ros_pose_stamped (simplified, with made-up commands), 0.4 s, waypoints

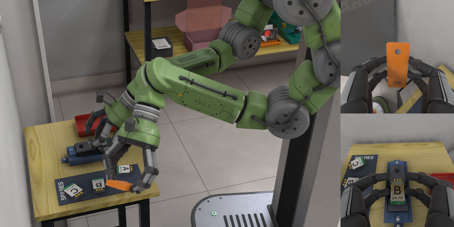R 536 -1 698, 69 15 -71, 21 -98 0, 30, tips 18 -23 131, 18 23 131, -18 23 130, -18 -24 130. L 445 283 794, 33 62 -71, 88 -47 0, 40, tips 18 28 146, 18 -27 146, -18 -27 146, -18 28 146. Base. Camera 428 1108 1552, -8 -82 -57, -100 9 1
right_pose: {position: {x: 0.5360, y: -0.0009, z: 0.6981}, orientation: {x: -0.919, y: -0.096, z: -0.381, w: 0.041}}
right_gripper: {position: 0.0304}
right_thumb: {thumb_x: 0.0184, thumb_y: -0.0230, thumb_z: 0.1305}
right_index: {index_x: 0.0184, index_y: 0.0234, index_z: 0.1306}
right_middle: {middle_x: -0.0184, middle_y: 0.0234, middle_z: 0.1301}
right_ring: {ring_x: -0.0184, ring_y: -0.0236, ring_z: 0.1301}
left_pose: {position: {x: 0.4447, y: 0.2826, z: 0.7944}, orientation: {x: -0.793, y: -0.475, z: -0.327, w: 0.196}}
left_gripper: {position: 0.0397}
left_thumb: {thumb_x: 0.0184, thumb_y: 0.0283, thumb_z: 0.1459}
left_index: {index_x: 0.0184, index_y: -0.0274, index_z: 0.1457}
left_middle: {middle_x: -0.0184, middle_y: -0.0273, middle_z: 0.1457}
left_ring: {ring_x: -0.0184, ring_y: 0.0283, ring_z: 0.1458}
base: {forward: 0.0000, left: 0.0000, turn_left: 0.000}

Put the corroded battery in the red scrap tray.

right_pose: {position: {x: 0.5354, y: -0.0017, z: 0.6946}, orientation: {x: -0.919, y: -0.096, z: -0.380, w: 0.040}}
right_gripper: {position: 0.0178}
right_thumb: {thumb_x: 0.0184, thumb_y: -0.0177, thumb_z: 0.1305}
right_index: {index_x: 0.0184, index_y: 0.0166, index_z: 0.1306}
right_middle: {middle_x: -0.0184, middle_y: 0.0230, middle_z: 0.1304}
right_ring: {ring_x: -0.0184, ring_y: -0.0228, ring_z: 0.1304}
left_pose: {position: {x: 0.4448, y: 0.2826, z: 0.7944}, orientation: {x: -0.793, y: -0.475, z: -0.327, w: 0.196}}
left_gripper: {position: 0.0245}
left_thumb: {thumb_x: 0.0184, thumb_y: 0.0072, thumb_z: 0.1389}
left_index: {index_x: 0.0184, index_y: 0.0037, index_z: 0.1337}
left_middle: {middle_x: -0.0184, middle_y: 0.0037, middle_z: 0.1337}
left_ring: {ring_x: -0.0184, ring_y: -0.0037, ring_z: 0.1338}
base: {forward: -0.0001, left: 0.0001, turn_left: 0.000}
